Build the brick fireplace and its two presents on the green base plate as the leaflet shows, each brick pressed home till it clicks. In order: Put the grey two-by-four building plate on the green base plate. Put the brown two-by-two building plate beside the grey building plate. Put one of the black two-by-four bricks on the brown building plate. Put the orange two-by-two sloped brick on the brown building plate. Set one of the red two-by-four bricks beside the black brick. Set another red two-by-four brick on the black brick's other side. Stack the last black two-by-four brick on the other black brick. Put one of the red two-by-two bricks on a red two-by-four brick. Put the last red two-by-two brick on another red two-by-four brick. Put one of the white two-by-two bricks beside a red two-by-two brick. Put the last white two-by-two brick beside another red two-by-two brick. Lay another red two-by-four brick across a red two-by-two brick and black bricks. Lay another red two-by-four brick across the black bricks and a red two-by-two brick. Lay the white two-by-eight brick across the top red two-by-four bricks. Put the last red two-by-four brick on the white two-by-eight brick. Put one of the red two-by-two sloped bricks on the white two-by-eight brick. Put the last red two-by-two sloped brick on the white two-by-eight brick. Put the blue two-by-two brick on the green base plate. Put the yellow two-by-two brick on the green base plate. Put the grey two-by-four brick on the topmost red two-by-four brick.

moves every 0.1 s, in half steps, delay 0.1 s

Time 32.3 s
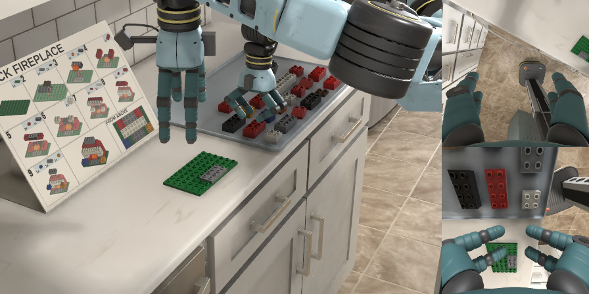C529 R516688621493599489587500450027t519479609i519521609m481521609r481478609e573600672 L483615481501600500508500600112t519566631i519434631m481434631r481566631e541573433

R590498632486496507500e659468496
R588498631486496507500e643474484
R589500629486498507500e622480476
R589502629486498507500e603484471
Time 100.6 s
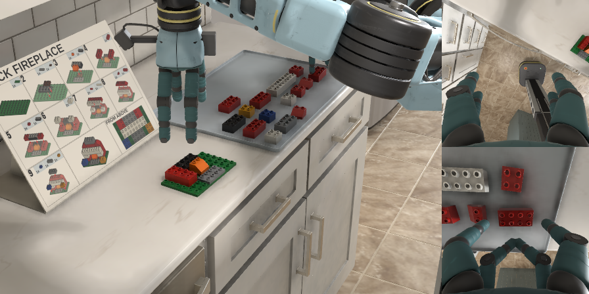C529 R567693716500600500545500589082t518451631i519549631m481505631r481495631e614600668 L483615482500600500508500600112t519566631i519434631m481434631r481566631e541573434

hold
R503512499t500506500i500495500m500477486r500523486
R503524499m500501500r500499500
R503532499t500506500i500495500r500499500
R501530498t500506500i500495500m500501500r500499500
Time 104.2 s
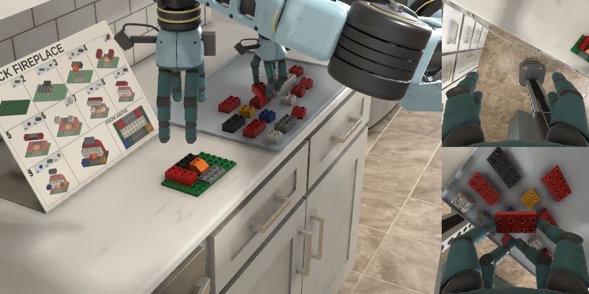C529 R523683653501600500461500592058t518465631i519539631m481505631r481495630e590597674 L483615481500600500508500600112t519566631i519434631m481434631r481566631e541574434

R413500365497444501500e348496468
R413500365499446502500e348494452
R413502370499450502500e356496440
R418504374499456502500e369502431
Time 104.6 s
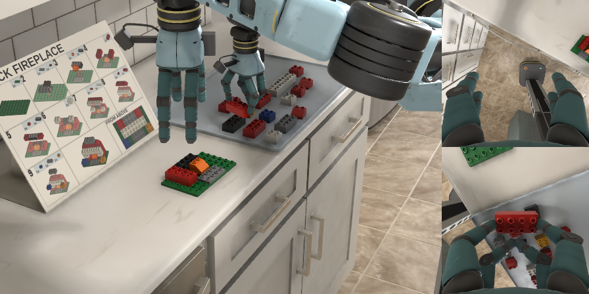C529 R508683631501600500433501574058t518465631i519539631m481505631r481495630e565596670 L483615481500600500508500600112t519566631i519434631m481434631r481566631e541573433

R426510386499464502500e387506428
R435514399499472502500
R450522421499480502500
R463526440499486502500
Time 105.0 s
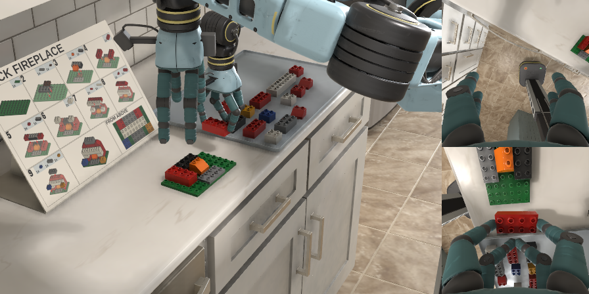C529 R493685609501600501417501556058t518465631i519539631m481505631r481495630e542597655 L483616481500600500508500600112t519566631i519434631m481434631r481566631e541574433

R478526466
R489524484
R497514497499498502500
hold
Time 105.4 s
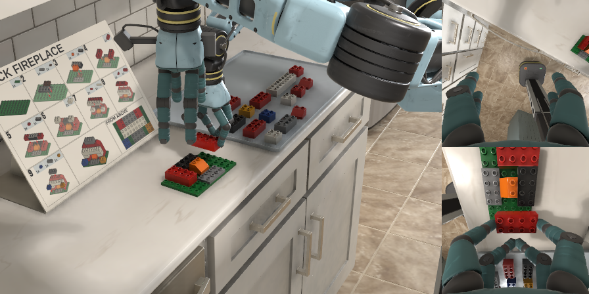C529 R489690603501600501414501552058t518465631i519539631m481505631r481495630e537600651 L483616481500600500508500600112t519566631i519434631m481434631r481566631e541574433

hold
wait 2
R504500502
hold
R503500503
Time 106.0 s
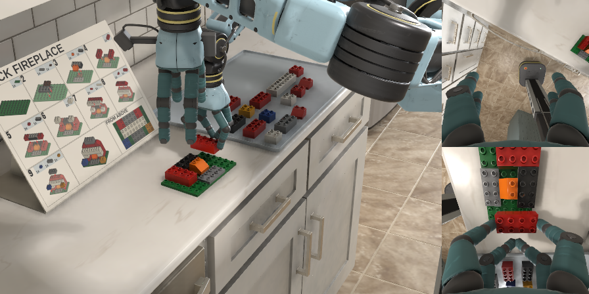C529 R489690603501600500414500551058t518465631i519539631m481505631r481495630e537600651 L483616481500600500508500600112t519566631i519434631m481434631r481566631e541574433

hold
hold
hold
R502504501500502500500t500515497i500475495m500479488r500521488
R502510501502502501500t500525494i500462489m500469478r500532478
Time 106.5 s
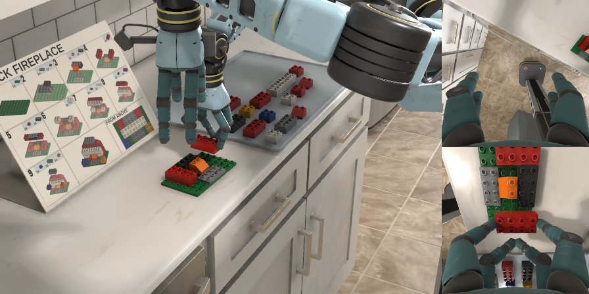C529 R489690603501600500414500551058t518465631i519539631m481505631r481495630e538600651 L483616481500600500508500600112t519566631i519434631m481434631r481566631e541574433

R502522501t500528492i500456485m500465473r500536473
R502528501502502501500t500529491i500455484m500464472r500536472
R502530501r500536472
R504524502
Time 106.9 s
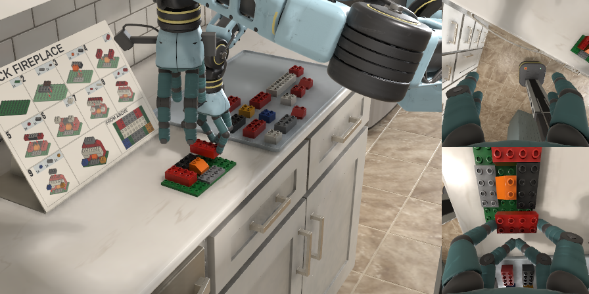C529 R489695603501600501415500553057t518466630i519539631m481505630r481496630e537602649 L483616481500600500508500600112t519566631i519434631m481434631r481566631e541574433

R504514502499500502500
hold
hold
hold
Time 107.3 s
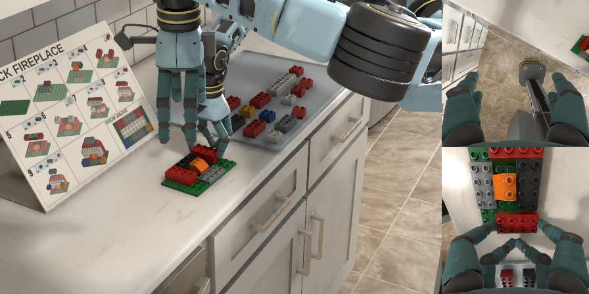C529 R489697604500600501415499553057t518466630i519539631m481505630r481496630e537603649 L483616481500600500508500600112t519566631i519434631m481434631r481566631e541574433

hold
R501500498499500502500
R500500496
R500504496498500504500
R502508496
hold
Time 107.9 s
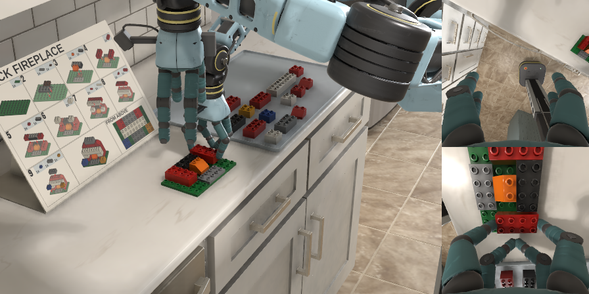C529 R489697603499600501415499553057t518466630i519539631m481505630r481496630e537603649 L483616481500600500508500600112t519566631i519434631m481434631r481566631e541574433

R502504501
R500500504
hold
R503500503
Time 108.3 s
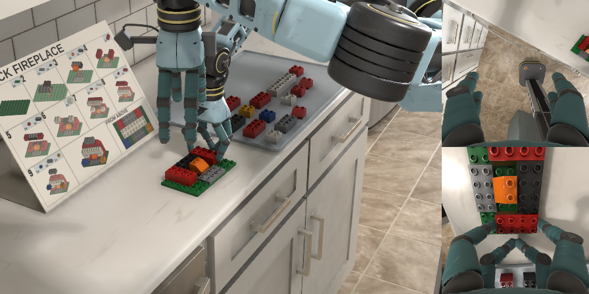C529 R489698603498600500415498553057t518466630i519539631m481505630r481496630e537604649 L483616481500600500508500600112t519566631i519434631m481434631r481566631e541574433

R509500500
R506500496
R502500495
R499502497
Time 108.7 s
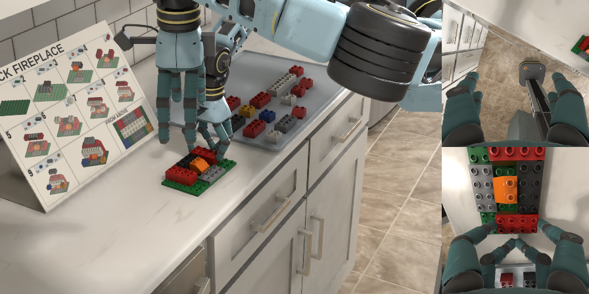C529 R489698603498600500415498553057t518466630i519539631m481505630r481496630e537604650 L483616481500600500508500600112t519566631i519434631m481434631r481566631e541574433

R499506502
R501518503
R501530503
R501532503
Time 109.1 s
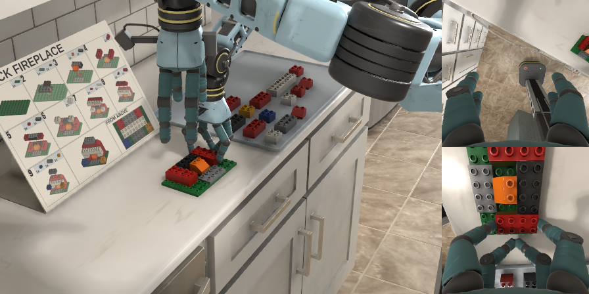C529 R489698603498600500415498553057t518466630i519539631m481505630r481496630e537604649 L483615481500600500508500600112t519566631i519434631m481434631r481566631e541574433

R501526503
R501510503
R501500503
R501498503
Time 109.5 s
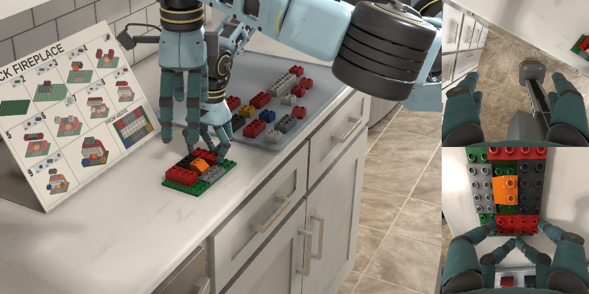C529 R489699603497600499415498553056t518467629i519540631m481505630r481496630e537605649 L484615481500600500508500600112t519566631i519434631m481434631r481566631e541573434

R501498503
hold
hold
hold
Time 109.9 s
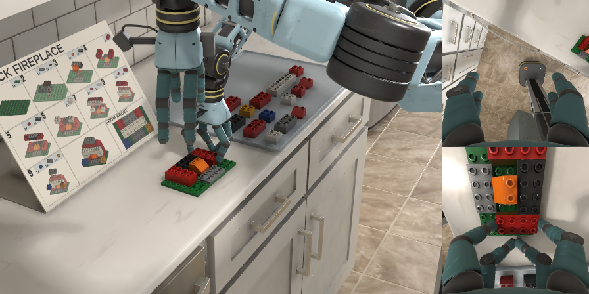C529 R489699603498600500415498553057t518467629i519540631m481505630r481496630e537605649 L482616481500600500508500600112t519566631i519434631m481434631r481566631e541574433

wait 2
Rt500508499i500476496
Rt500488500i500507500
Rt500484500i500509500
Rt500482499i500512499
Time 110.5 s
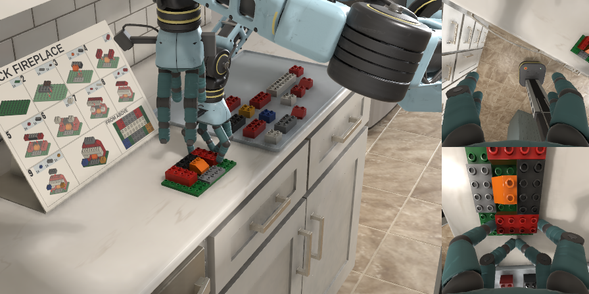C529 R489699603498600500415498553059t518464630i519540631m481505630r481496630e537604649 L483616481500600500508500600112t519566631i519434631m481434631r481566631e541574433

Rt500495500i500506500
Rt500504501i500498500
Rt500508502i500495501
Ri500495500
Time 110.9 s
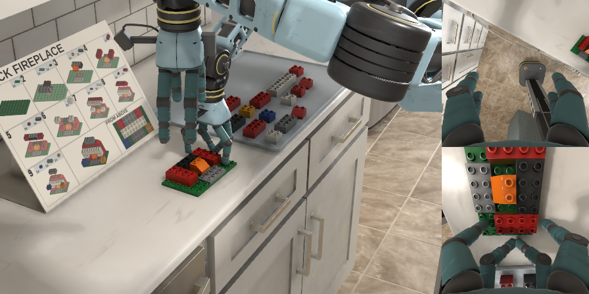C529 R489699603498600500415498553080t518452630i519548631m481505630r481496630e537604649 L483616481500600500508500600112t519566631i519434631m481434631r481566631e541574433

hold
Rt501501500i500498500
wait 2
R502488501
R502474501
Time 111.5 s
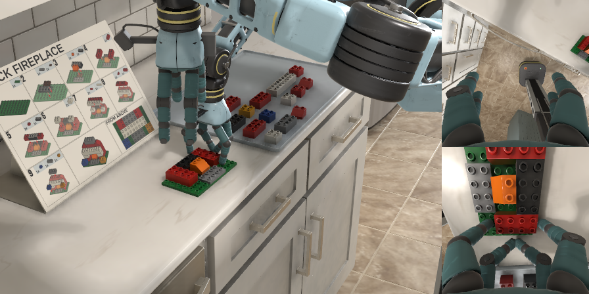C529 R489699603498600500415498553069t519458631i519543631m481505630r481496630e537604649 L483616481500600500508500600112t519566631i519434631m481434631r481566631e541574433

R501448503
R504426506
R511414529
R521418555501500498500
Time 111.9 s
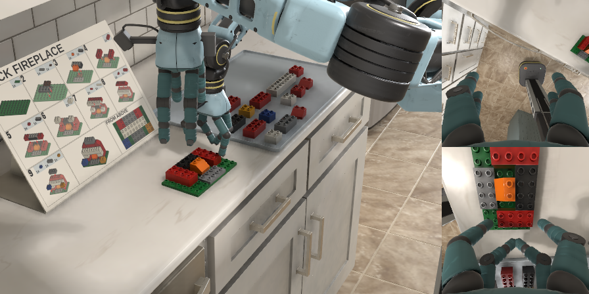C529 R489692603498600500415498553069t519458631i519543631m481505630r481496630e538601651 L483616481500600500508500600112t519566631i519434631m481434631r481566631e541574433

R533436593e564464559
R541458621499500497500
R547484637
R547504637500500496500
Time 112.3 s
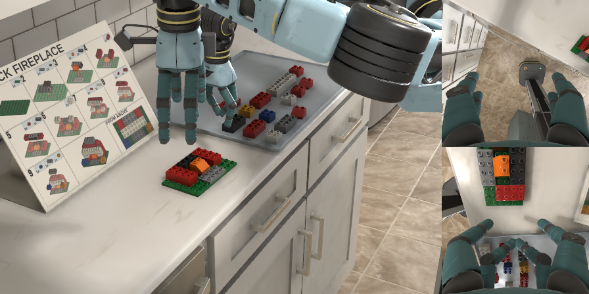C529 R493680616498600500415498553069t519458631i519543631m481505630r481496630e549595661 L483616481500600500508500600112t519566631i519434631m481434631r481566631e541574433

R542526622
R535542599
R525554566501500498500
R515556540
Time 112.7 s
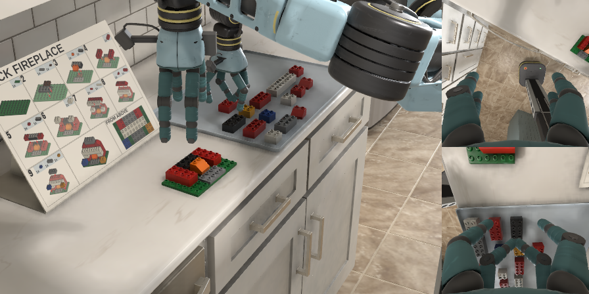C529 R500684639500600500415500553069t519458631i519543631m481505630r481496630e564597669 L483615481500600500508500600112t519566631i519434631m481434631r481566631e541574433

R509546519
R504532506
hold
R503506499
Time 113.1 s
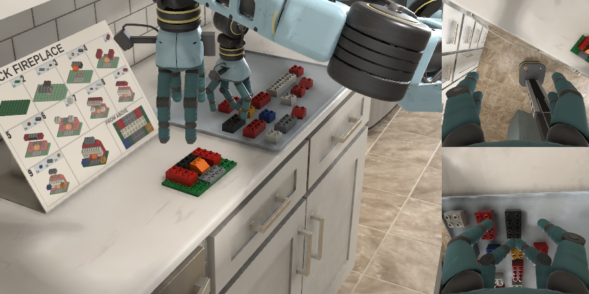C529 R502692643500600500415500552069t519458631i519543631m481505630r481496630e563598669 L483616481500600500508500600112t519566631i519434631m481434631r481566631e541574433

hold
hold
hold
Rt500509500i500490500m500495494r500505494
Rm500530501r500470501
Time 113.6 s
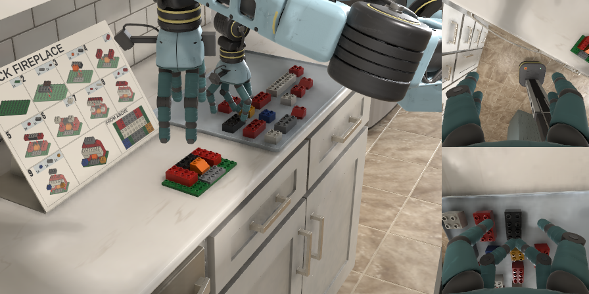C529 R502692643500600500415500553069t519458631i519543631m481505630r481496630e563599669 L483615481500600500508500600112t519566631i519434631m481434631r481566631e541574433

Rm500530501r500470501
hold
Rm500513500
Rr500495500
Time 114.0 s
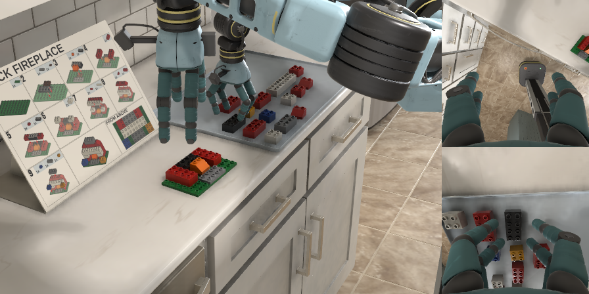C529 R502692642500600500415500553051t519466631i519534631m481530632r481470631e563599669 L483615481500600500508500600112t519566631i519434631m481434631r481566631e541574433

Rm500501500
hold
Rr500501500
Rm500499500
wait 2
R505512498500498500500t500505500i500495500m500495500r500505500
R508526497500494500500
R508534497t500505500i500495500m500495500r500505500
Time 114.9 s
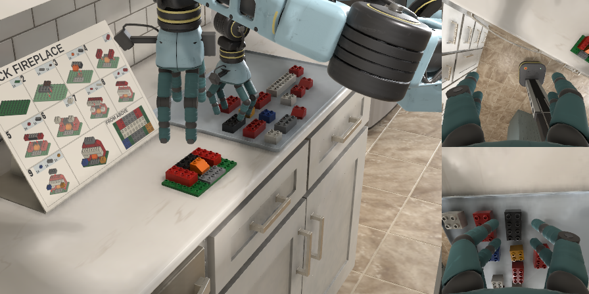C529 R502693642500600500415500552049t519467631i519533631m481533631r481467631e563599668 L483615481500600500508500600112t519566631i519434631m481434631r481566631e541574433

R507532499t500505500i500495500m500494500r500505500e484504493
R504522500t500505500i500495500m500494500r500506500
Rt500505500i500495500m500494500r500506500
Rt500505500i500495500m500494500r500506500
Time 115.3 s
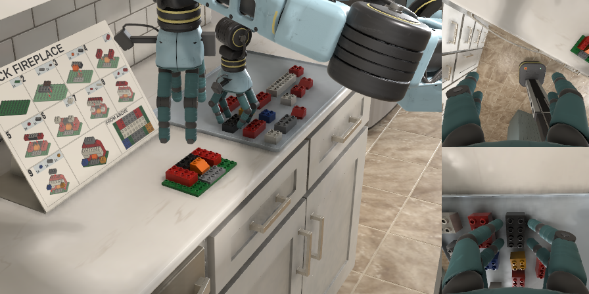C529 R503698642500600500414500550037t519474631i519527631m481526632r481473631e561600668 L483615481500600500508500600112t519566631i519434631m481434631r481566631e541574433

Rt500505500i500495500m500494500r500506500
Rt500505500i500495500m500494500r500506500
Rt500503499i500495499m500494498r500505498
Rt500507497i500488496m500487495r500512495
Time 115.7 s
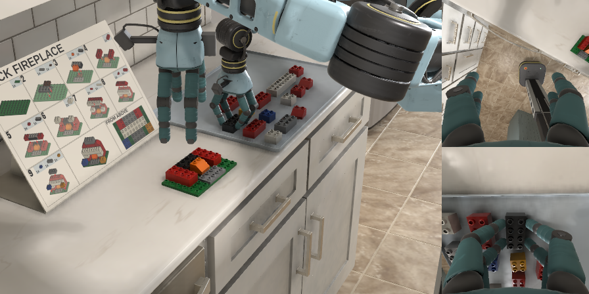C529 R503699642500600500414500550028t519478632i519523632m481522632r481478632e560600667 L483615481500600500508500600112t519566631i519434631m481434631r481566631e541574433

Rt500511496i500482493m500481492r500519493
Ri500481493m500481493r500519493
hold
Ri500483494
Rt500511496
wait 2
R503488499
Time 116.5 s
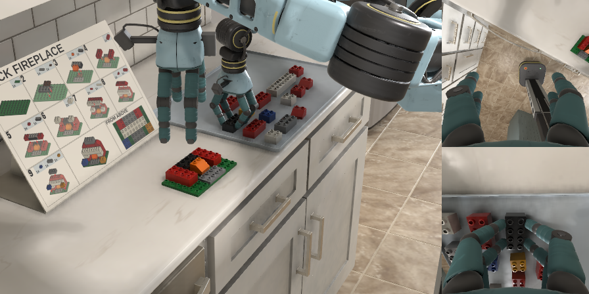C529 R503699642500600500414500550026t519479630i519521631m481521631r481479631e560600667 L483615481500600500508500600112t519566631i519434631m481434631r481566631e541574433

R502474496
R494450484
R484434467
R466430434
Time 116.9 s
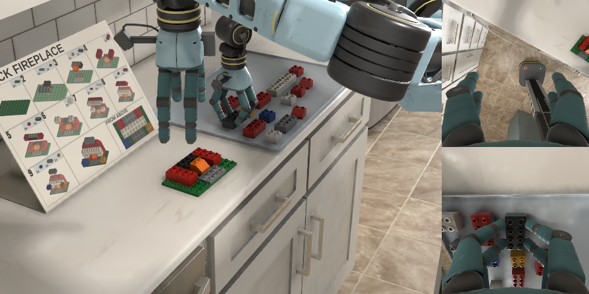C529 R502695641500600500414500550026t519479630i519521631m481521631r481479631e561599668 L483616481500600500508500600112t519566631i519434631m481434631r481566631e541574433

R450438401
R435456375498502499500
R430472362
R429484359e396502419
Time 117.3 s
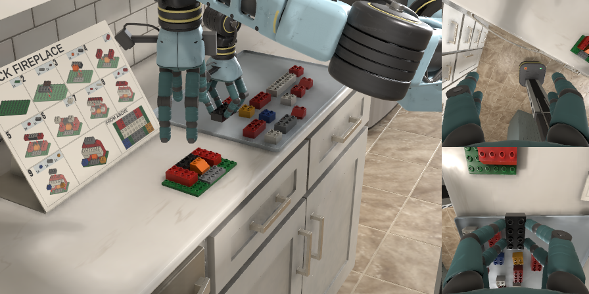C529 R495685628500600500414500550026t519479630i519521631m481521631r481479631e553596664 L483615481500600500508500600112t519566631i519434631m481434631r481566631e541574433

R432492363e399504407
R439500377
R448508391
R459518414497500501500
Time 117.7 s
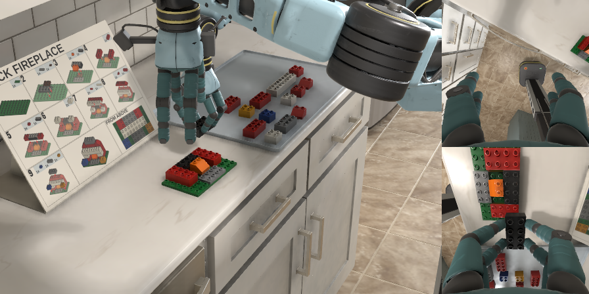C529 R482683604501600500414501551026t519479630i519521631m481521631r481479631e536597650 L483616481500600500508500600112t519566631i519434631m481434631r481566631e541573433

R471526437
R483528464
R493524486
R499516497
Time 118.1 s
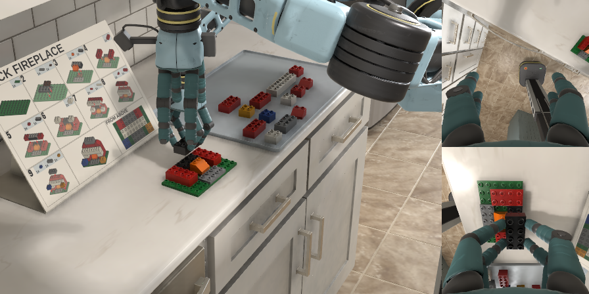C529 R476687592502600499414502551026t519479630i519521631m481521631r481479631e529601638 L483616481500600500508500600112t519566631i519434631m481434631r481566631e541573433

hold
hold
hold
hold
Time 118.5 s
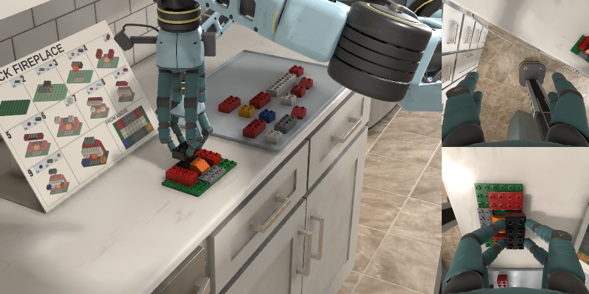C529 R476689591501600499414502551026t519479630i519521631m481521631r481479631e528602637 L483616481500600500508500600112t519566631i519434631m481434631r481566631e541573433

R504500502501500503500t500517493i500472487m500472487r500529487
R504504500503500503500t500525489i500462479m500462478r500539478
R504510500505500504500i500462478m500461478
R504516502i500462478m500461477
R504516502
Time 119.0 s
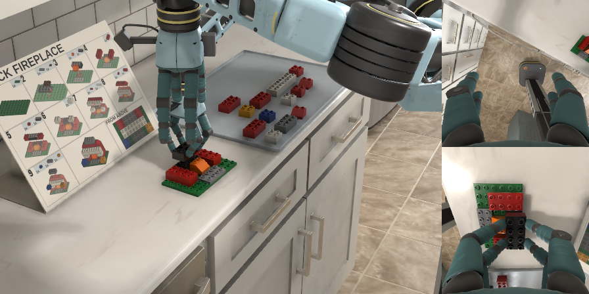C529 R476690591499600500414499551025t519480630i519521631m481521631r481480631e528602637 L483616481500600500508500600112t519566631i519434631m481434631r481566631e541573433

R504514502
hold
hold
hold
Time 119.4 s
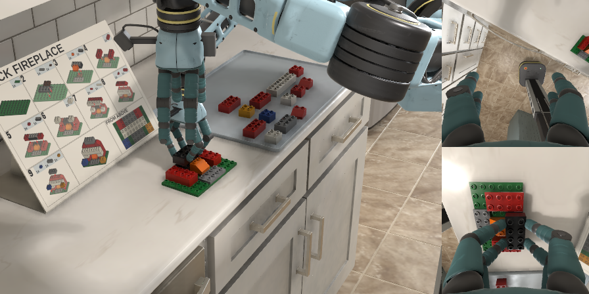C529 R476692591499600501414499551025t519480630i519521631m481520631r481480631e528603637 L483616481500600500508500600112t519566631i519434631m481434631r481566631e541573433

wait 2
R504500500
R507500499
R507502499
R504504500
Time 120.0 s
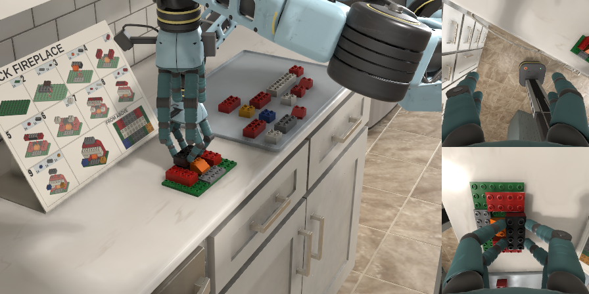C529 R476693591499600501414499551025t519480630i519521631m481520631r481480631e528603637 L483616481500600500508500600112t519566631i519434631m481434631r481566631e541573433

hold
R501502503
R498502504
hold
R503502503
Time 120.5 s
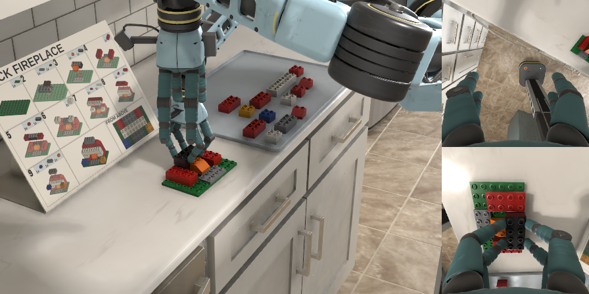C529 R476693591499600501414499551025t519480630i519521631m481520631r481479631e528604637 L483616481500600500508500600112t519566631i519434631m481434631r481566631e541573433

R508502501
R508502497
R504502495
R501504498
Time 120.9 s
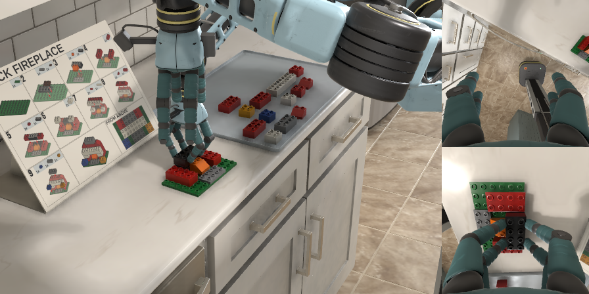C529 R476693591499600501414499551025t519480630i519521631m481520631r481480631e528604637 L483616481500600500508500600112t519566631i519434631m481434631r481566631e541573433

R501508503
R501520503
R501532503
R504534502
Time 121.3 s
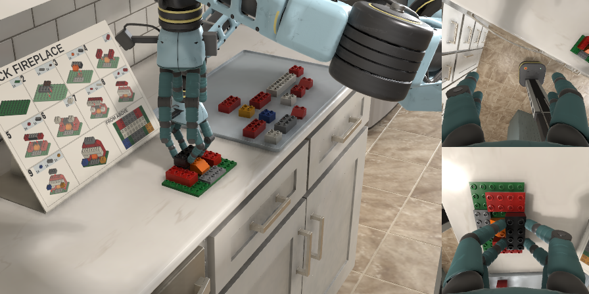C529 R476693591499600501414498551025t519480630i519521631m481520631r481479631e528604636 L483615481500600500508500600112t519566631i519434631m481434631r481566631e541573433

R503526503t500525488
R503516503
R501504503
R501502503
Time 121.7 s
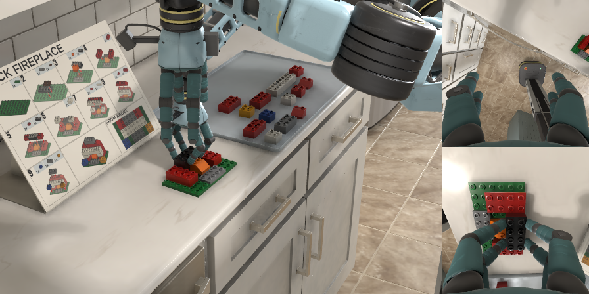C529 R476694591499600501414499551025t519480630i519521631m481521631r481480630e528605636 L483615481500600500508500600112t519566631i519434631m481434631r481566631e541573434

hold
hold
R504502502
hold
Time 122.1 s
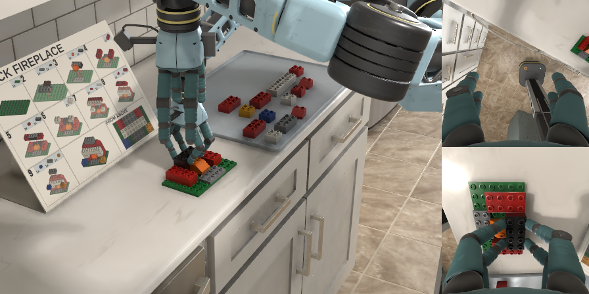C529 R476694591499600501414499551025t519480630i519521631m481521631r481480630e528604636 L483616481500600500508500600112t519566631i519434631m481434631r481566631e541573433

hold
R504498502t500513496i500479492m500478492r500521492
R504496502t500501500i500501500m500501500r500501500
R504494502t500498500i500502500m500502500r500498500
